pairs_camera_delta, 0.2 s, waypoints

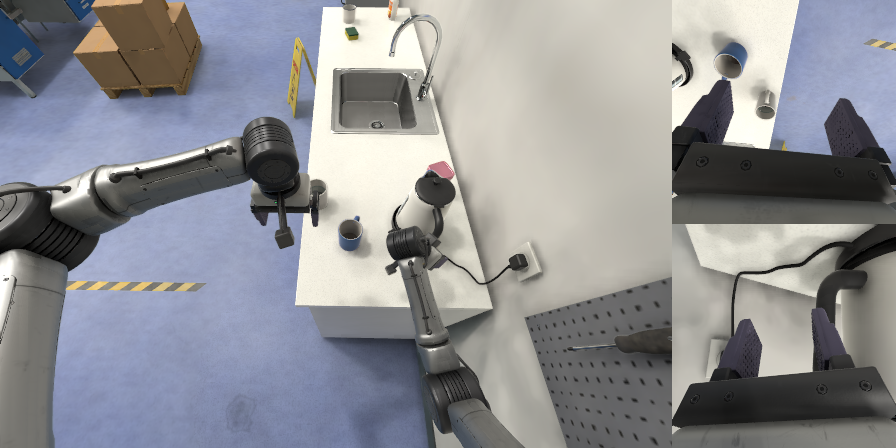R 279 88 735, 64 24 73, -47 -63 62, 52. L -94 -17 518, 0 50 87, -100 -2 1, 94. Camera 824, 0 -50 -87

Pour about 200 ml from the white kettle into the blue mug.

R: position x=-12 y=-15 z=-2 rotation rx=+4.5 ry=+7.2 rz=+4.5
